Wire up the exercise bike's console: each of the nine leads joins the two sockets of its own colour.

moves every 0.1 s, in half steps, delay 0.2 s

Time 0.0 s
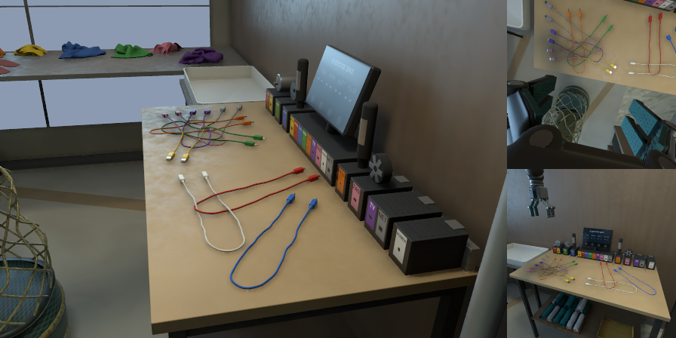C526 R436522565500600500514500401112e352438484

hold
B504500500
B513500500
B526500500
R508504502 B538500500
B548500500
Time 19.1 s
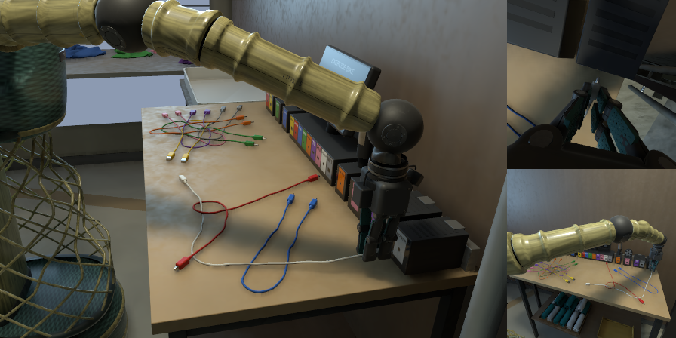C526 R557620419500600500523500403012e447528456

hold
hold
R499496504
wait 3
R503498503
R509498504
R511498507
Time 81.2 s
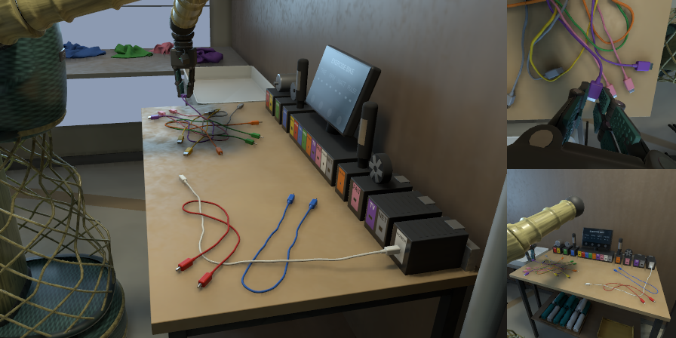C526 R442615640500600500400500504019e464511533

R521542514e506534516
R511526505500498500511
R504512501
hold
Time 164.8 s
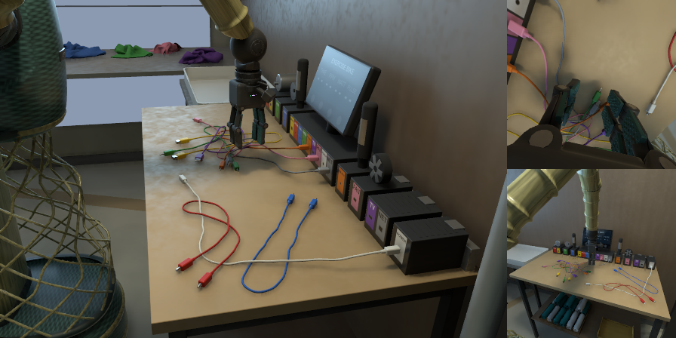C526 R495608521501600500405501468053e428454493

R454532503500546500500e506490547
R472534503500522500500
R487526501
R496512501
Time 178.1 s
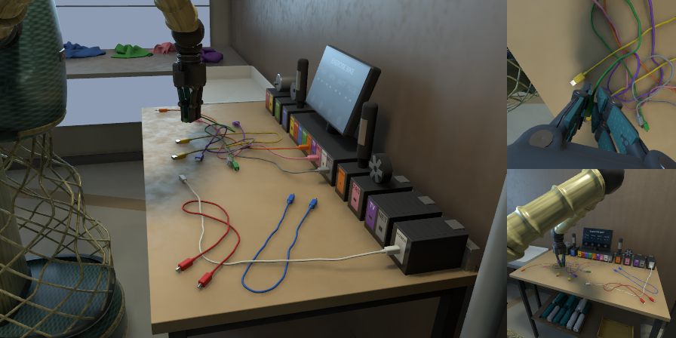C526 R460605567500600499594500466012e438481470

R560458573500434500500e531512547
R559458575501434498500e531514549
R557460577502432499500e530516551
R554462580502432501500e531518558
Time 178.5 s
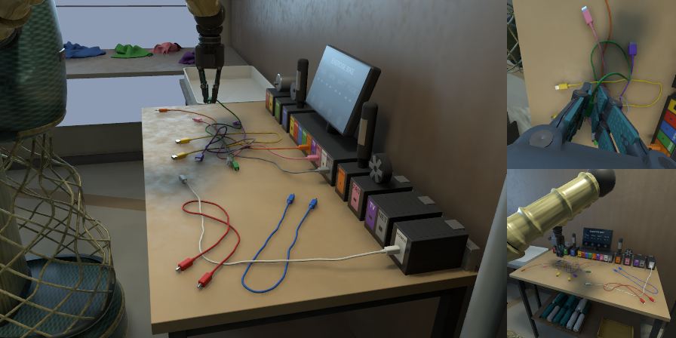C526 R473595583500600499599500514012e445484480

R546466586500430500500e533520564
R534470593501430498500e531520570
R516478599502430499500e528518573
R499486601502432501500e527520577
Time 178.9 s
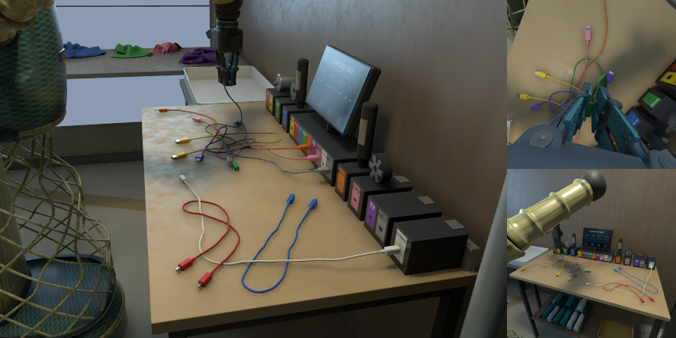C526 R484588601500600499579501562012e452488494

R481496598500432500500e525522579
R467504597501432498500e522524576
R452510591502432499500
R439516583502432501500
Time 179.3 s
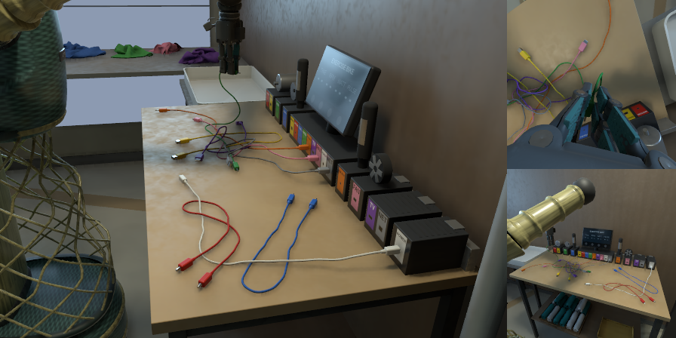C526 R481587623500600499538501592012e457492512

R432520578502432501500e513524563
R428524572502432501500e513530561
R425530567502432501500e511530561
R422530562502432501500e507526560
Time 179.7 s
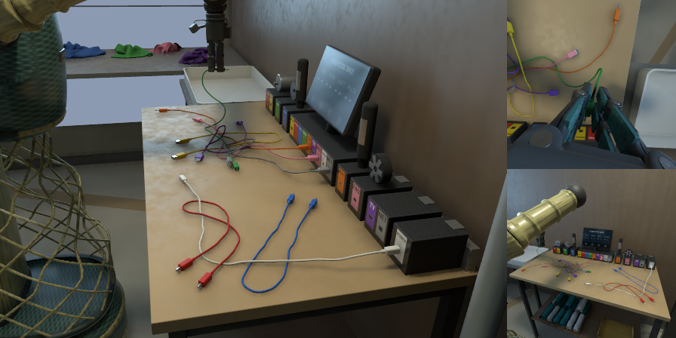C526 R467591640500600499488501599012e460497526

R419534556500432500500e507532562
R418536547500430500500e506534555
R413544531499430502500e505532545
R412546512501432502500e505530530
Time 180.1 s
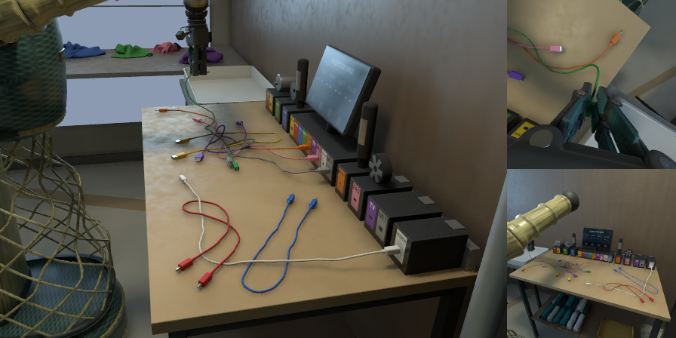C526 R449598652501600499440501580012e462504539

R416548482502432501500e509532504
R427546454502432501500e511528482
R441544431499434502500e510520463
R453542420499438502500e509520449
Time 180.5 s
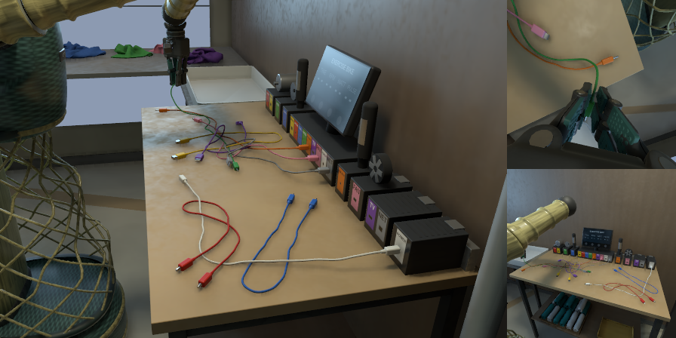C526 R432609649501600500408501539012e463510541

R458542415500438500500e509520442
R462544416500440500500e508520444
R467546427498452501500e507520458
R471548443498464501500e505522472
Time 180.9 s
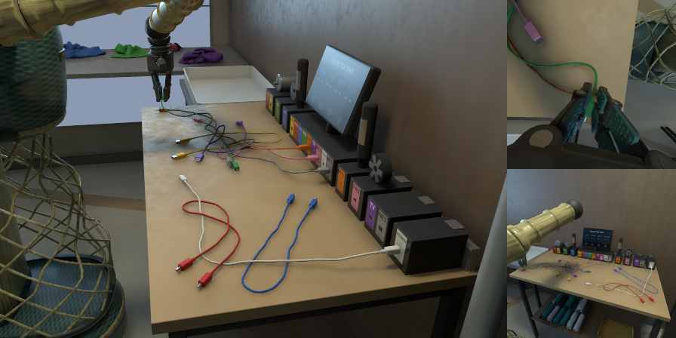C526 R422618631501600501400501493012e465514530

R482540466498480499500e506522485
R493526486500492500511
R499512496
hold
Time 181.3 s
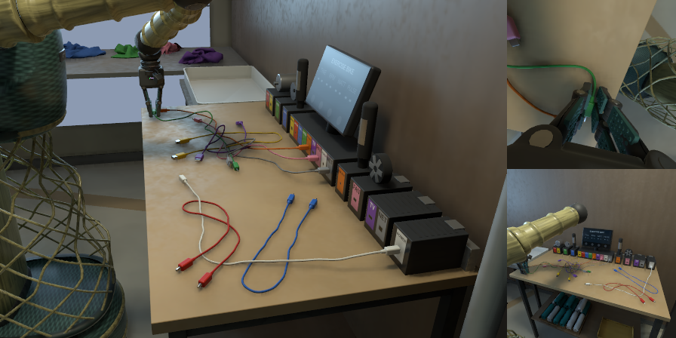C526 R418626623500600500403500475017e466518526

R499500502
hold
hold
hold
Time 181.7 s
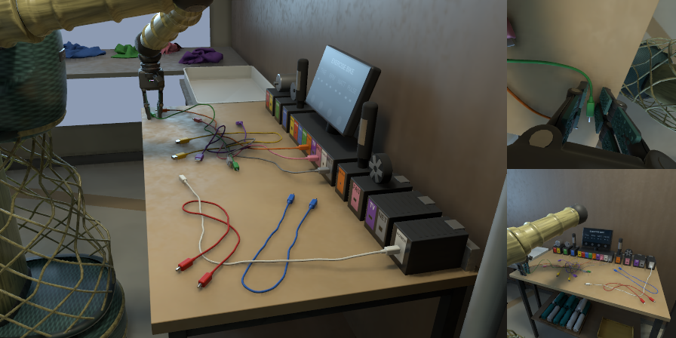C526 R418627623500600500403500475023e466519526

hold
hold
hold
R500484500
R500464500500502500500
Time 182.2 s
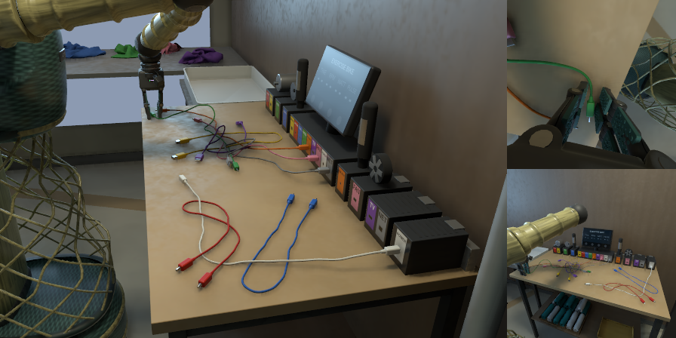C526 R418627623500600500403500476023e466519526

R504438499500506500500e493464480
R511424497500514500504e489456472
R529434491500538500500e487456464
R547458487498560499504e492474461
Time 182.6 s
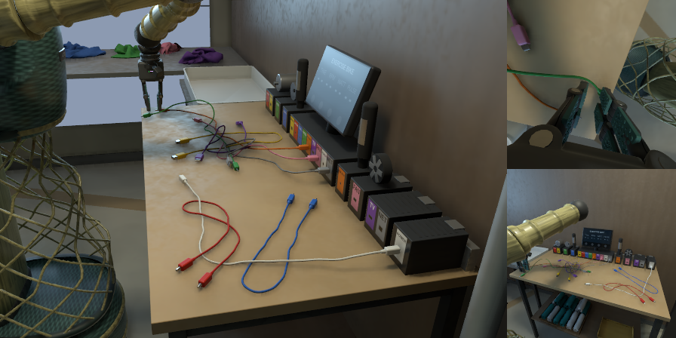C526 R419615623500600500402500481026e464511522

R562472485498574499500e492482459
R566480484500580500503e492484459
R566486484500582500500e492484461
R564492484500582500503e492488467
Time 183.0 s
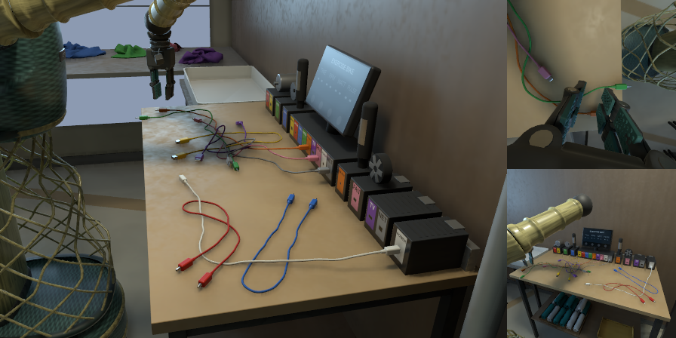C526 R433607619500600500408500539033e462506513

R566496484500584500500e493490471
R567496482500584500503e492488473
R567496482498582499500e493488478
R564496484499582498503e493490480
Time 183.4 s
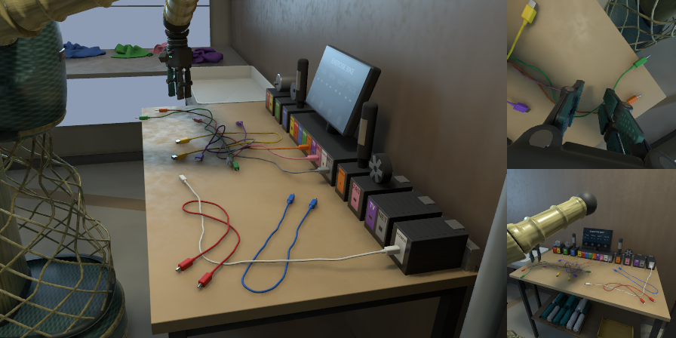C526 R445606616499600500443500582039e461504506

R564496484501582498500e492490481
R566494484501582498503e494492484
R566494484500584500500e494490490
R564496484498584499504e494488492
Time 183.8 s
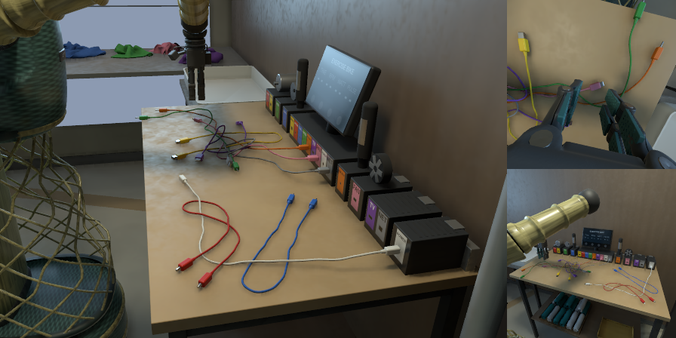C526 R460605612500600500501500600046e459502502

R564500484498582499500e495490495
R564504484501582498503e497492497
R566506484501582498500e498494499
R566508484501582498500e499496504
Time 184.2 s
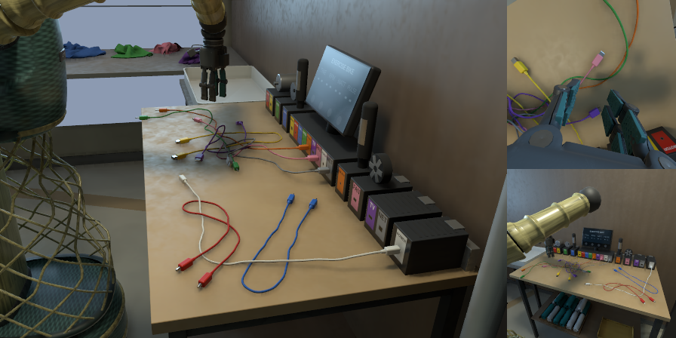C526 R474606608500600500560500580053e458500500

R566516484498580499500e501502504
R562526485498572499500e504508507
R549538488501548498500
R531544492501522498503
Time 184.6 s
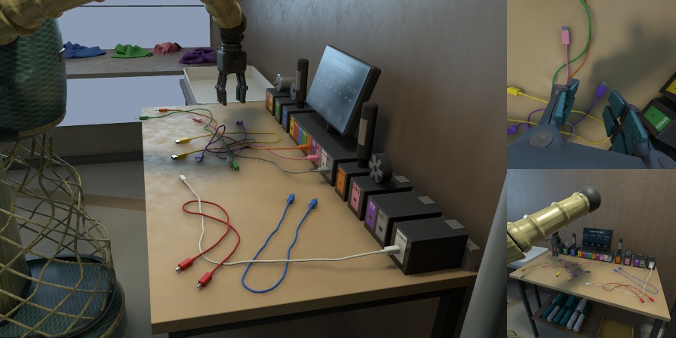C526 R488609605499600499594501534053e459501501

R516534496501508498500
R504514499
R500502500
hold
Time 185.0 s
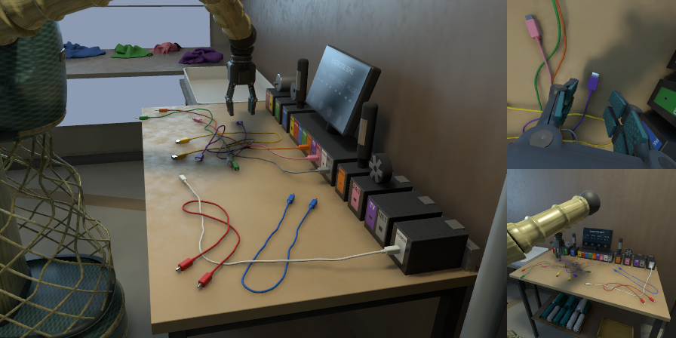C526 R493616604500600500597500523056e460504502

hold
hold
R498510499500500500476
R498524499499500502475
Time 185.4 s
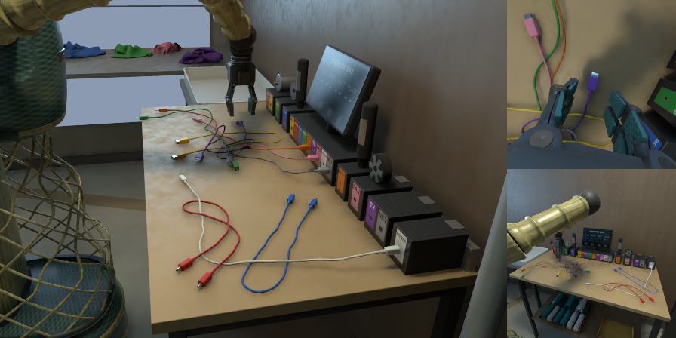C526 R493616604500600500597500523056e460504502

R496540499e509526504
R496546499500500500490e509530504
R499538498e507522504
R500522500e505512505
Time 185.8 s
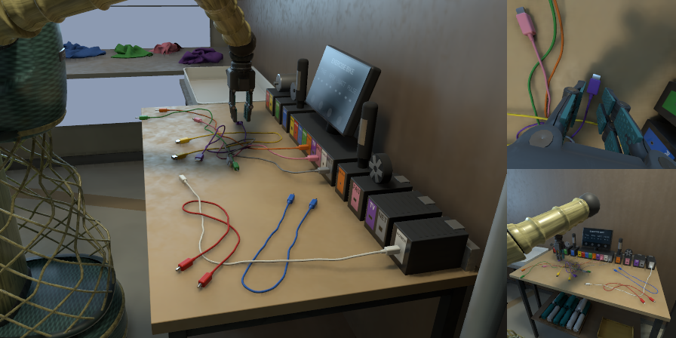C526 R492624603499600500597501523030e462508503

hold
R498504501
hold
R500498500500500500470
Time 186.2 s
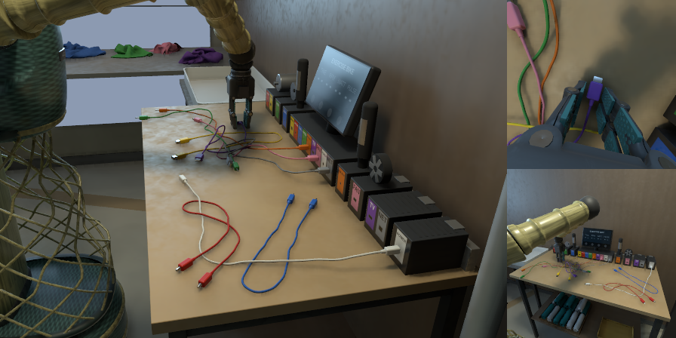C526 R492627603500600500597500523030e462510504

R500498500
hold
hold
hold
hold
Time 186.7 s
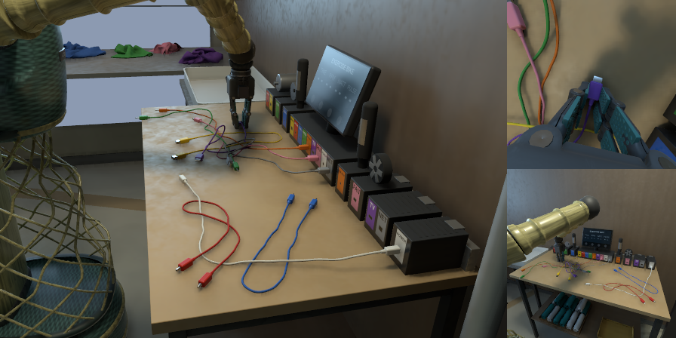C526 R492626603500600500597500523019e462509504

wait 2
R500486500
R501468498
R503438495500502500500e486466482
R509412490500506500500e482458475
R515398481498526499500e476448471
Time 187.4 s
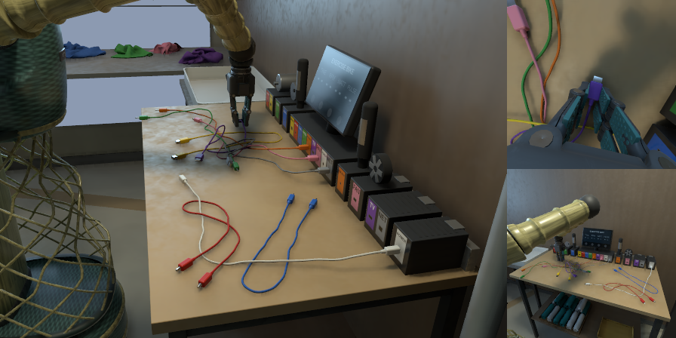C526 R492622603500600500597500523019e461505502

R519400474498546499500e472442472
R525418469500566500500e473448476
R525440467499578502500e476454481
R526466465499582502500e482464489
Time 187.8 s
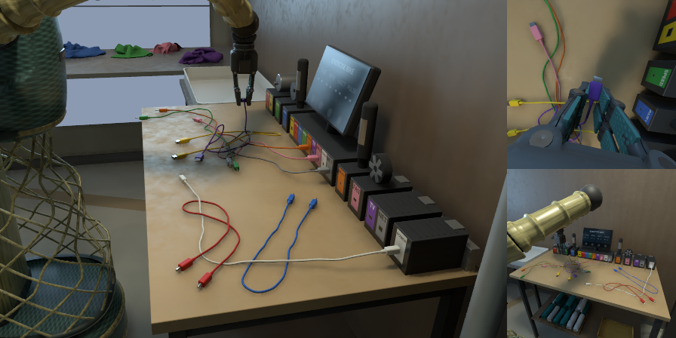C526 R496601598501600500600499498019e455494496

R527484466498584499500e486472492
R527502466498584499500e488480497
R526518465500584500500e494486500
R528544462499580498500e499498502
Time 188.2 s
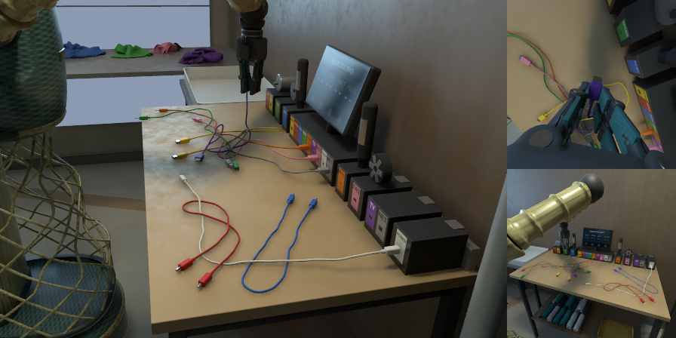C526 R502594591500600500580500440019e452488494

R531566460499574498500e509512506
R525590467500552500500e516532508
R519598474500528500500e522544510
R513594483e522546510
